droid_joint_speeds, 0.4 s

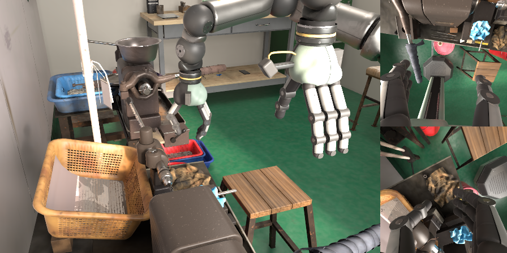R joints 124 53 -130 82 -79 20 -40, 566 -454 909, 2 0 -100, -91 42 -2, 43, tips 0 -34 145, 23 27 146, 0 27 146, -23 27 147. L joints 150 -6 -127 89 -43 60 -79, 481 -64 1081, 0 0 -100, 0 -100 0, 126, tips 0 76 145, 23 -74 147, 0 -74 147, -23 -74 147. Torso joints 626. Camera 832 394 1342, -27 -86 -43, -95 31 -2

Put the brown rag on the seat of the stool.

[-0.26, 0.06, 0.08, -0.04, 0.10, -0.11, 0.67, 0.79, 0.000, 0.019, -0.004, 0.000, -0.005, -0.002, 0.000, -0.005, -0.002, 0.000, -0.005, -0.002, 0.00, 0.00, 0.00, 0.00, 0.00, 0.00, 0.00, 0.00, 0.000, 0.000, 0.000, 0.000, 0.000, 0.000, 0.000, 0.000, 0.000, 0.000, 0.000, 0.000, 0.000]
